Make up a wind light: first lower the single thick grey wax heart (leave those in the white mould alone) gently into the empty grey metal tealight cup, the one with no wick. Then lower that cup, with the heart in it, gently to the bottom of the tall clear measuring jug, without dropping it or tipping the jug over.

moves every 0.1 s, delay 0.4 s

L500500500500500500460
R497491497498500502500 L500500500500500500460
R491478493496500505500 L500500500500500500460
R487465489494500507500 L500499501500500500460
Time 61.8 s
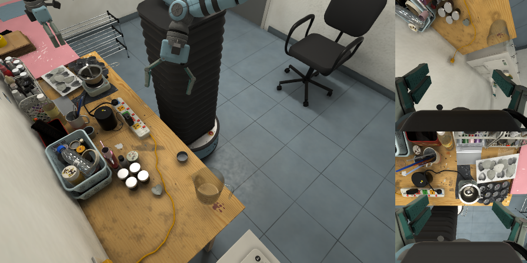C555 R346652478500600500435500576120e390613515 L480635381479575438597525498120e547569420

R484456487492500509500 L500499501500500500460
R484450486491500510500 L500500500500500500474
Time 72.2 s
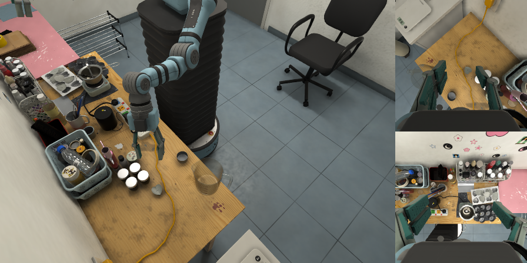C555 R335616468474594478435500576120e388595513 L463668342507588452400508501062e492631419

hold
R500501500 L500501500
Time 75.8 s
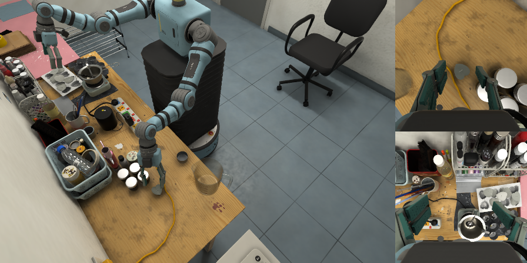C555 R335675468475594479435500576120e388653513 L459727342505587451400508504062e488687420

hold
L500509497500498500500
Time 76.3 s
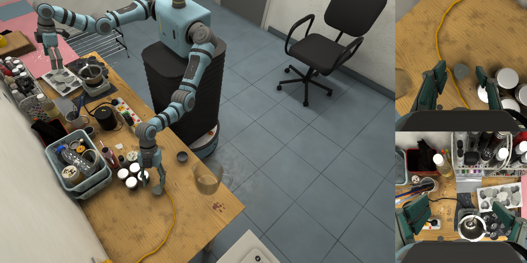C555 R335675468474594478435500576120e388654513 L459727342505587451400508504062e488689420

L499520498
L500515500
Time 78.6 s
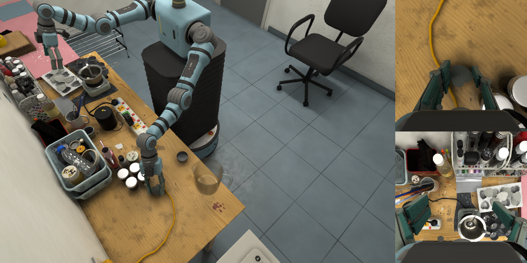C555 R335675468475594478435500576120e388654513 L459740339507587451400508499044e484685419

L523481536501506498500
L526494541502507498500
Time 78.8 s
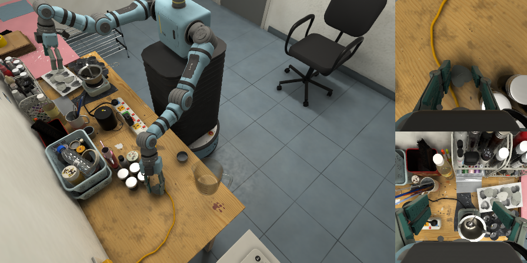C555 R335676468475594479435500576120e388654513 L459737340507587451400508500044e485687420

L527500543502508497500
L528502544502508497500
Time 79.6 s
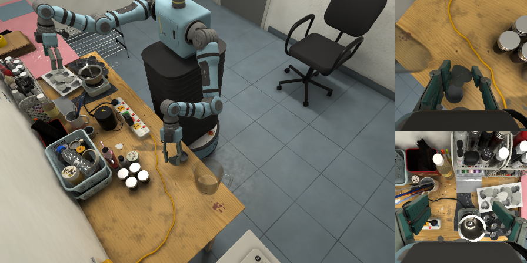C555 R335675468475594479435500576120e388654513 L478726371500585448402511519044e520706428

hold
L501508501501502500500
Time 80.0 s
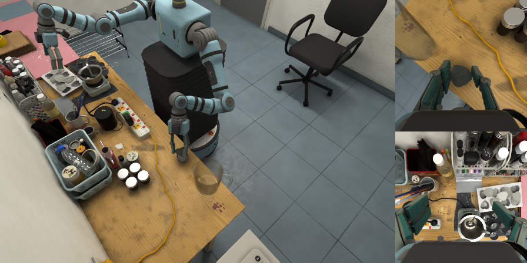C555 R335675468475594478435500576120e388654513 L483726379499586449404513524044e534703429

L501514501
L501512501
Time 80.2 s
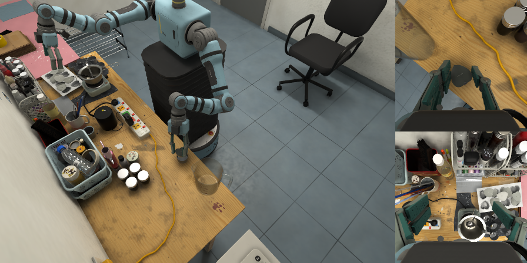C555 R335675468475594478435500576120e388654513 L483727379499586450404513524044e534703429

L500508501
L500504501
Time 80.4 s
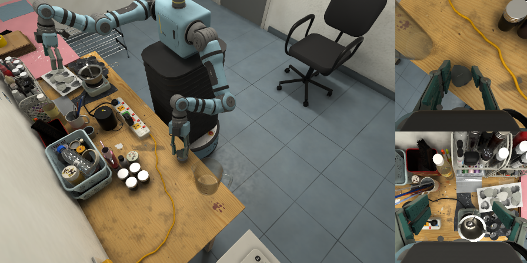C555 R335675468475594478435500576120e388654513 L484731380498586450404513526044e535704430

hold
L500500500
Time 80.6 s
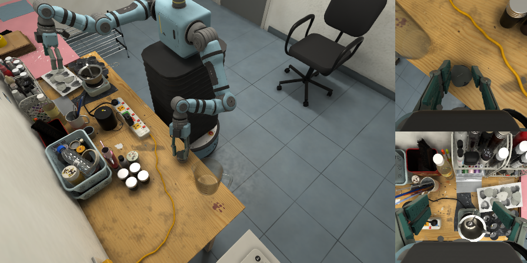C555 R335675468475594478435500576120e388654513 L484734380498586450404513526044e536705432

hold
L500500500500500500526
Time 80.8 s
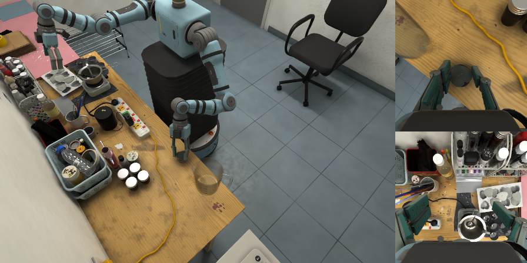C555 R335675468475594478435500576120e388654513 L484735380498586450404513526044e536706433

hold
hold
hold
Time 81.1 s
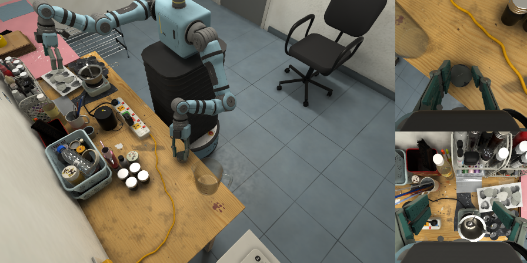C555 R335675468475594478435500576120e388654513 L484736380498586450404513526044e536706433

hold
hold
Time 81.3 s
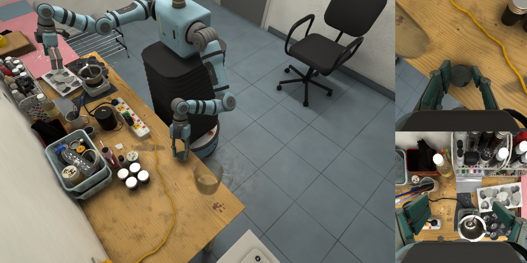C555 R335675468475594478435500576120e388654513 L484736380498586450404513526044e536706433

L500499500501500500500
L501500501504500500500
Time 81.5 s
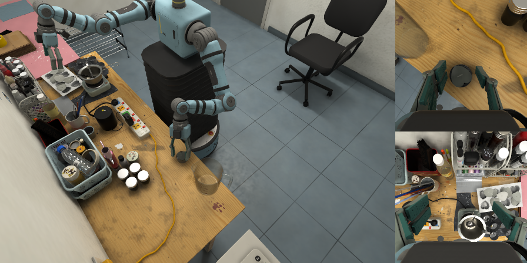C555 R335675468475594478435500576120e388654513 L484736380498586450404513526061e536706433

L502500502508500500500
L503501503513499501500
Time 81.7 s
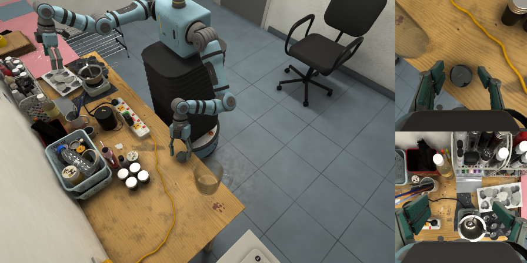C555 R335675468475594478435500576120e388654513 L484736380498586450404513526070e536706433

L503501503516499501500
L503505502517499501500
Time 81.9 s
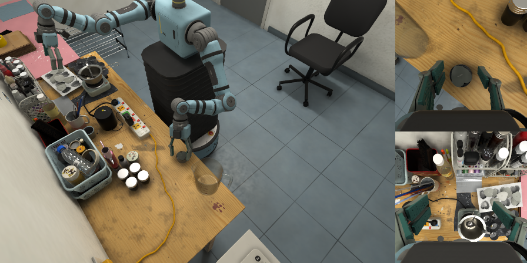C555 R335675468475594478435500576120e388654513 L484735380498587451404512526070e536706433

L502507500517499501500
L501508499514499501500
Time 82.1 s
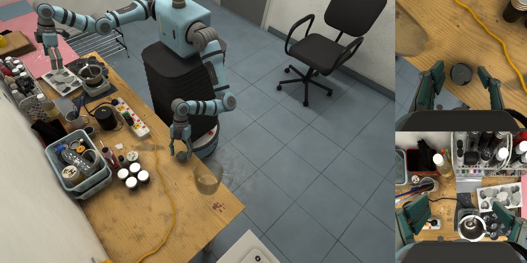C555 R335675468475594478435500576120e388654513 L484736381498590457404510527070e536704431

L500506500510500501500
L499503500
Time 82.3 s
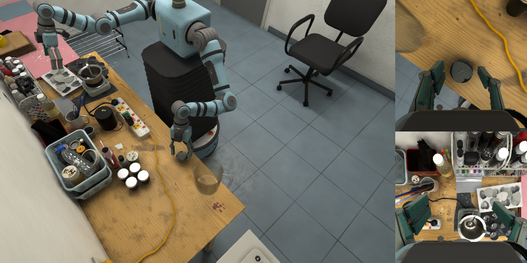C555 R335675468474594478435500576120e388654513 L485736381497595468404506527070e536702429

hold
L500500500
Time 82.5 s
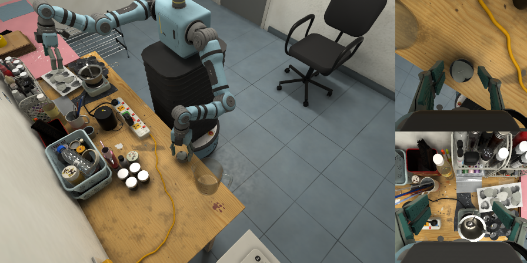C555 R335675468474594478435500576120e388655513 L485738381497597478404503527070e534700426

hold
L500500500500500500478
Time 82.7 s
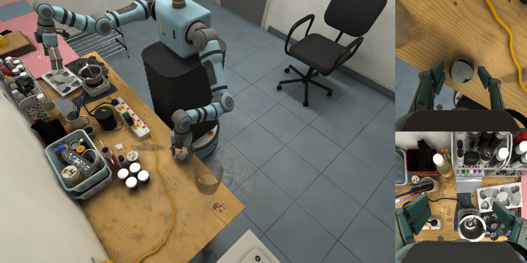C555 R335675468474594478435500576120e388655513 L485739381496599486404500527070e532700425

hold
hold
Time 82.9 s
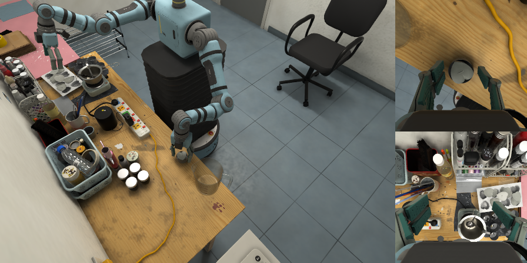C555 R335675468474594478435500576120e388654513 L485739381496599487404500527070e532700425

hold
hold
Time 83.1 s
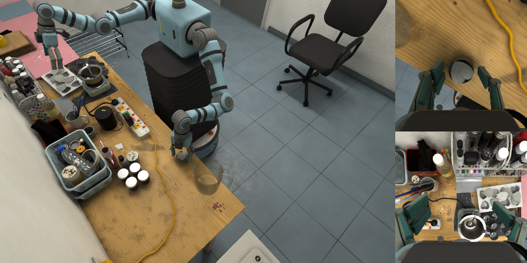C555 R335675468475594478435500576120e388654513 L485740381496599486404500527070e532700425

hold
hold
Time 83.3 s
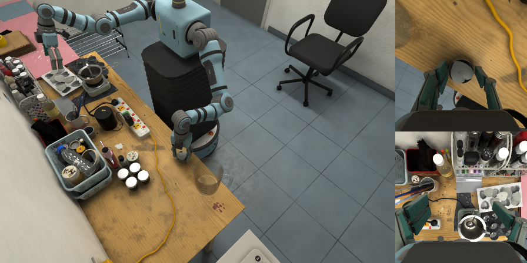C555 R335675468475594478435500576120e388654513 L485740381496599487404500527053e532700425

hold
L501489499498499500500
L503476497496498500500
L506465493496497501500
L509458489495496502500
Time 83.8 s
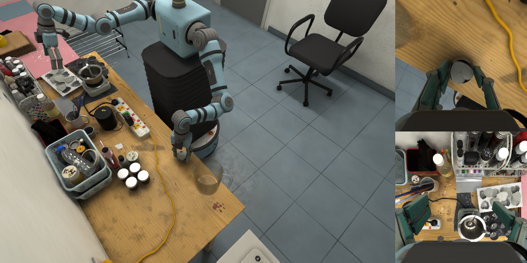C555 R335675468475594478435500576120e388654513 L485740381496599486404500527052e532700425

L512454486495496501500
L513453484494495501500
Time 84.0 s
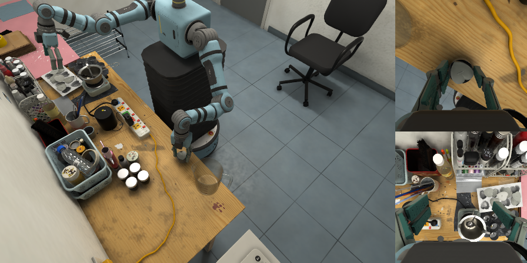C555 R335675468475594478435500576120e388654513 L485739381496599486404500527052e532699425

L514456482494495501500
L515458481494495501500
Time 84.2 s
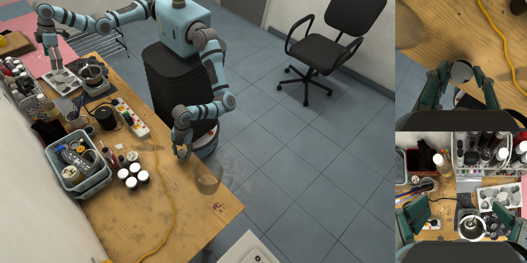C555 R335675468475594479435500576120e388654513 L486731379496598481403501525052e535695423

L519464477495494501500
L522472472496493500500
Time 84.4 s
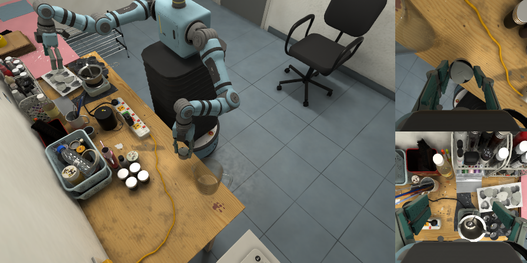C555 R335675468475594478435500576120e388654513 L489721376495597477402500522052e538689420

L525481468498493500500
L526490467500493499500
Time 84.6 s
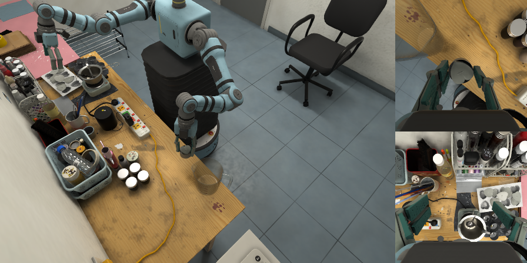C555 R335675468475594478435500576120e388654513 L492712373495596473402500518052e540683418

L527497467500493499500
L525500469499494499500
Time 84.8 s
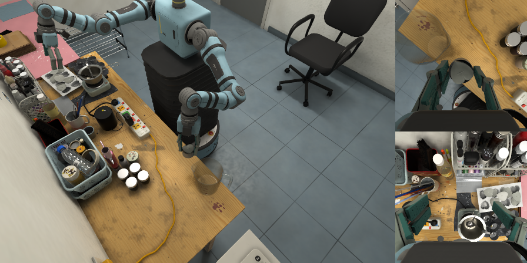C555 R335675468475594478435500576120e388654513 L495704368496595470401500514052e541678416

L522500473499495499500
L517500480499495499500
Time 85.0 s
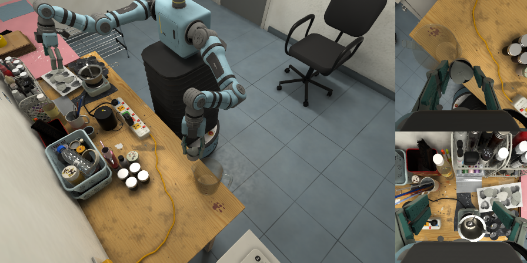C555 R335675468474594478435500576120e388654513 L500699362497595469400499510052e540675415

L509500490
L503500496
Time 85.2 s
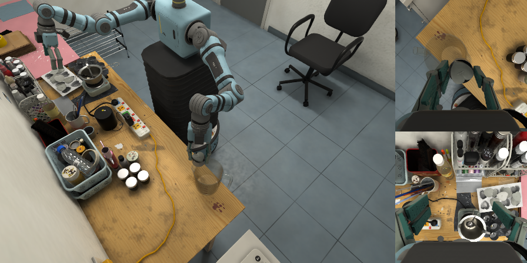C555 R335675468474594478435500576120e388655513 L505699356497596471400499506052e537674413

L500500499499500499500
hold
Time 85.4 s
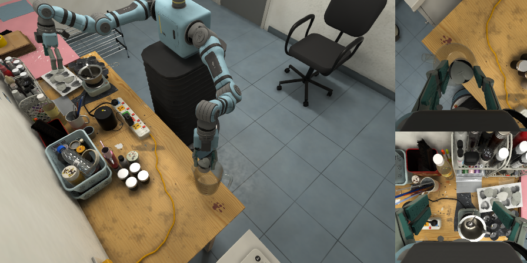C555 R335675468474594478435500576120e388655513 L511699349498596472400498502052e535673412

L500501500
L500509501502500500500
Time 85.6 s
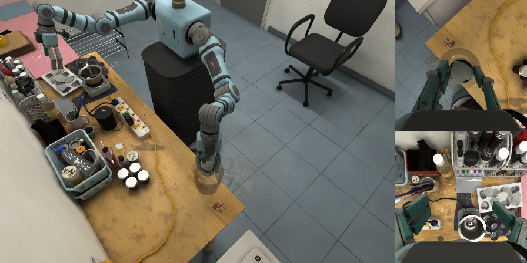C555 R335675468474594478435500576120e388655513 L513699346499596471400499499052e533673412

L500518501504500500500
L500524500505500500500
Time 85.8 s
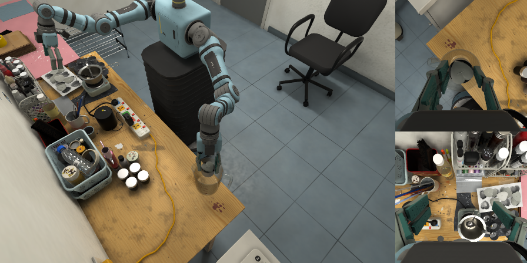C555 R335675468475594478435500576120e388654513 L513699346500596471400500499052e533673412

L500526500506500500500
L500527501506500500500
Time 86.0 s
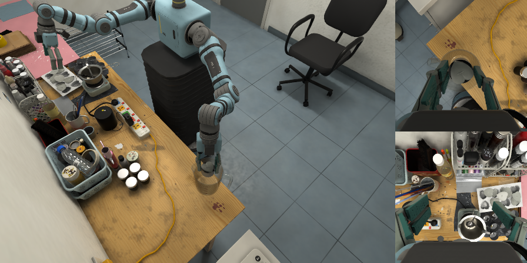C555 R335675468475594478435500576120e388654513 L513699346500596471400500499052e533673412

L500527501506500500500
L500526501506500499500
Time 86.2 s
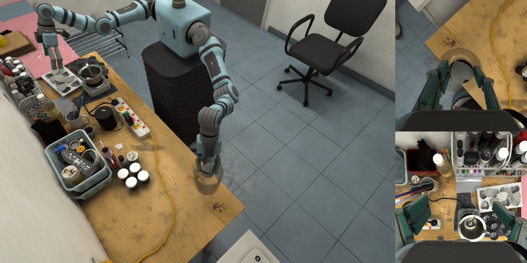C555 R335675468475594478435500576120e388654513 L513703346500596473400500499052e532674412

L500527501507500499500
L499527501505500499500
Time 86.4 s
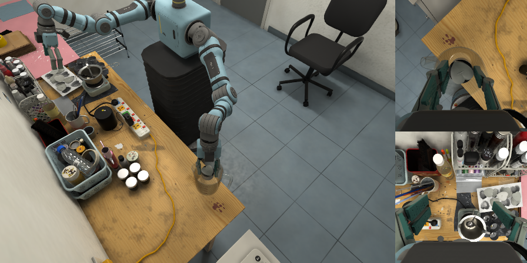C555 R335675468475594478435500576120e388654513 L513709346500598478400500499052e531675412

L499527501503500500500
L500526500
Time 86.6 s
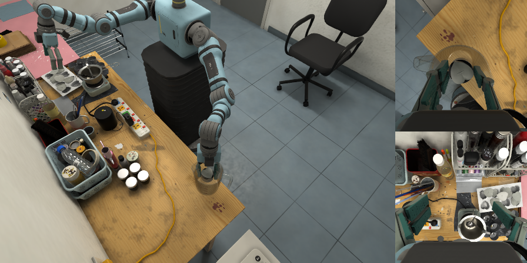C555 R335675468475594478435500576120e388654513 L514713346500598481400500499052e528676411

L500526500
L501521500
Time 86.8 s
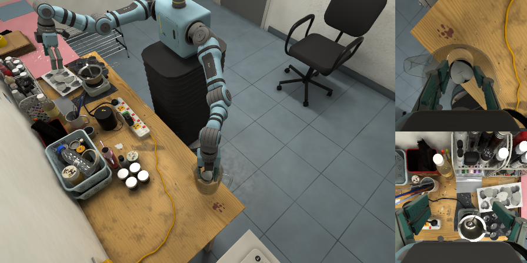C555 R335675468474594478435500576120e388654513 L514721346500599488400500499052e525677411

L500516500
L500511500
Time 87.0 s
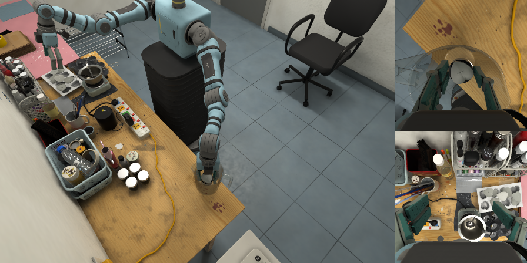C555 R335675468474594478435500576120e388655513 L513725346500600491400500499052e522677411

L500507500
L500503500
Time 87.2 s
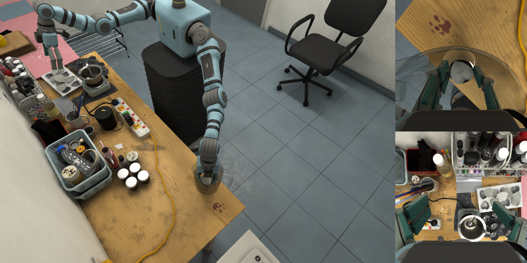C555 R335675468475594478435500576120e388654513 L513731347500600492400500499052e522679411

hold
hold
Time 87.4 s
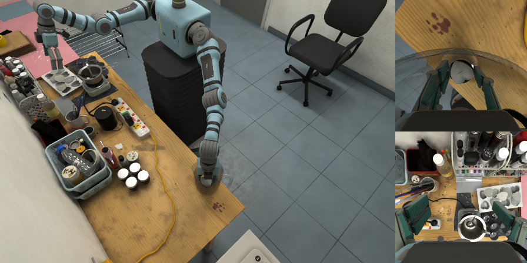C555 R335675468475594478435500576120e388654513 L513736346500600491400500499052e521680411

hold
L500500500500500500510
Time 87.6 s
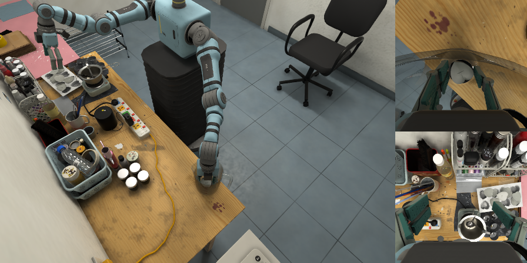C555 R335675468475594478435500576120e388654513 L513738346500600491400500499052e521680411

L500500500500500500505
hold
hold
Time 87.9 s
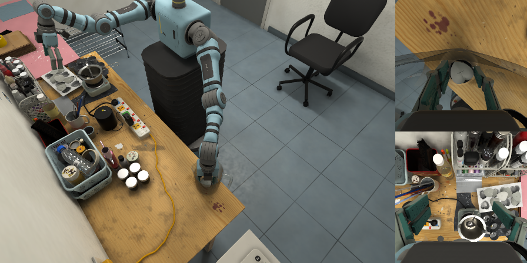C555 R335675468475594478435500576120e388654513 L513738346500600491400500499052e521680411

hold
L500499500500500500495
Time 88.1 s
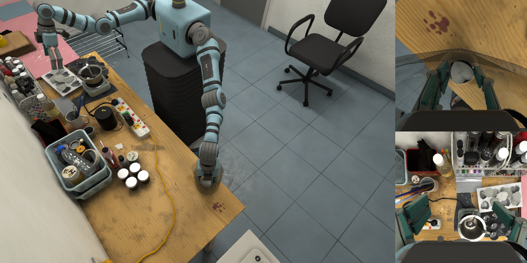C555 R335675468475594478435500576120e388654513 L513738346500600491400500499056e521680411

hold
hold
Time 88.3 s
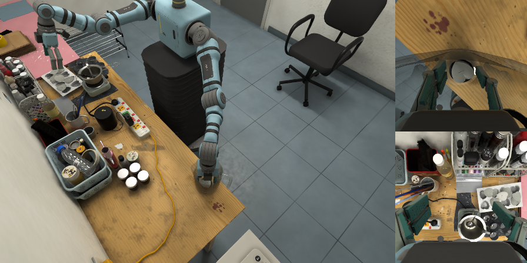C555 R335675468475594478435500576120e388654513 L513738346500600491400500499062e520680411

L500499501
L500493501
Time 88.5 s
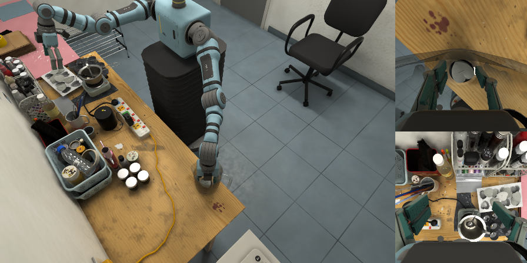C555 R335675468475594478435500576120e388654513 L513738346500600491400500499057e520680411

L501484500
L501474500
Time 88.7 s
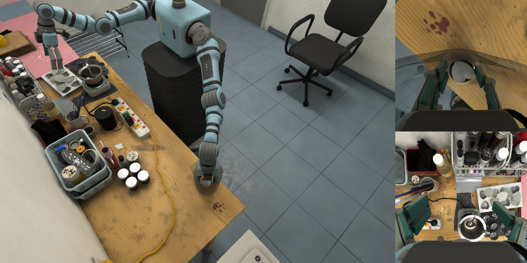C555 R335675468475594478435500576120e388654513 L513738346500600491400500499057e520680411

L500467500500500500500
L500461500497500500500
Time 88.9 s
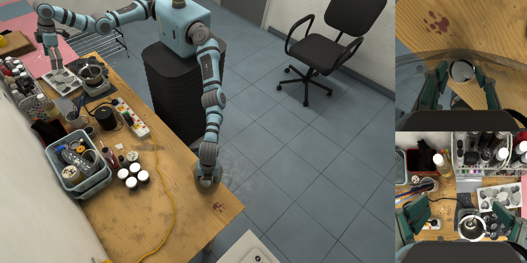C555 R335675468475594479435500576120e388654513 L513738346500600491400500499057e521680411

L500456500493500500500
L500456500490500500500
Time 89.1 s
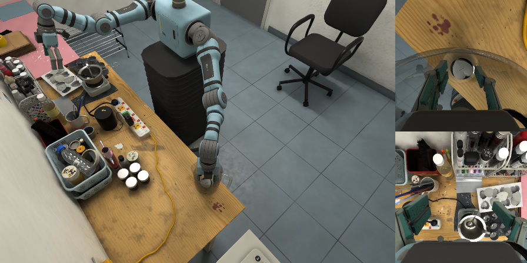C555 R335675468475594479435500576120e388654513 L514733346500600491400500499057e521680411

L500459500489500500500
L500465500491500501500
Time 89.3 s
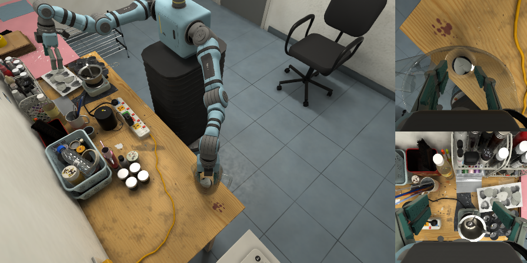C555 R335675468475594479435500576120e388654513 L513726346500599490400500499057e522678411

L500476500494500501500
L500487500
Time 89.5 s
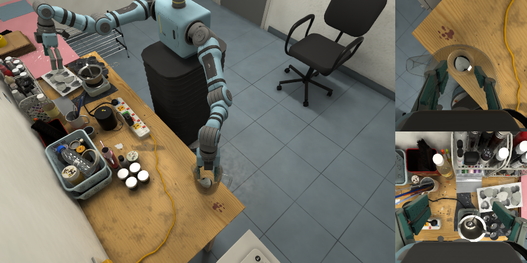C555 R335676468475594479435500576120e388654513 L513716346501599483400501499057e527677411

hold
hold
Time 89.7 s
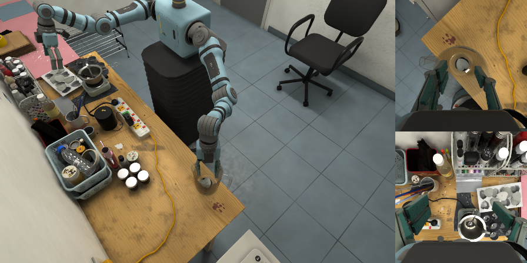C555 R335675468475594479435500576120e388654513 L513708346501597474400501499057e531676412

hold
L494492503498502500540
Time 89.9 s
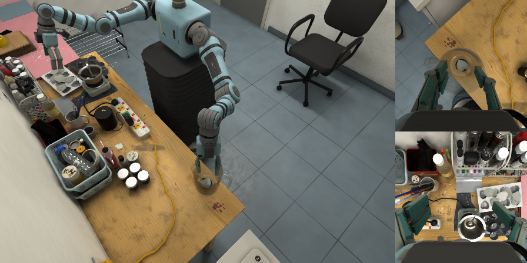C555 R335675468475594479435500576120e388654513 L513704346501596471400501499057e534675412

L487485507495504500540
L478484512492506501540
